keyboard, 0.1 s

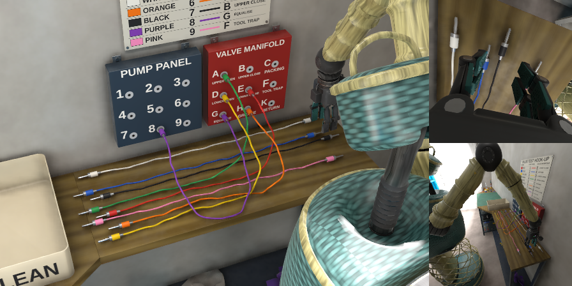R 365 1120 1458, 5 100 2, 39 -1 -92, 56. Base. Camera 2007, 1 64 77, 100 -1 0

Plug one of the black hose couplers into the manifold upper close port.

> f8
